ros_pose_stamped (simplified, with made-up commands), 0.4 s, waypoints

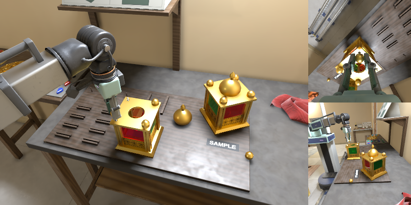R 341 546 194, 0 0 -100, -76 64 0, 24. Camera 628 131 659, -26 70 -67, 95 30 -6
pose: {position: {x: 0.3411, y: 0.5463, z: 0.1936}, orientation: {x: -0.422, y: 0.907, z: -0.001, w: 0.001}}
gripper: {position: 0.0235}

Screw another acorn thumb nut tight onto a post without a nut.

pose: {position: {x: 0.3416, y: 0.5453, z: 0.1798}, orientation: {x: -0.421, y: 0.907, z: -0.001, w: 0.001}}
gripper: {position: 0.0000}
